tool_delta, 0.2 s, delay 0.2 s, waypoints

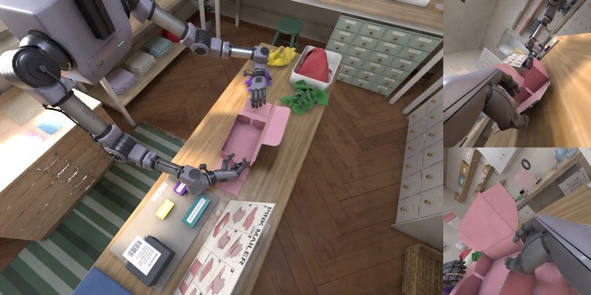R 56 806 401, 45 16 88, 89 1 -46, 22, tips 19 22 124, 23 73 126, 5 44 73, -11 40 65, -27 38 58. L 163 808 727, 9 81 -58, 26 54 80, 50, tips 15 -15 124, 23 -79 125, 5 -79 125, -14 -80 122, -35 -80 109. Base. Camera 1669, -2 87 50, 100 2 0

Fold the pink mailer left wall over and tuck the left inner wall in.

R492495501500500502507t495496500i501502500m500499499r500500500l500500500 L497418481499500498499t500501500i500500500m500501500r500501500l500500500 B500500500
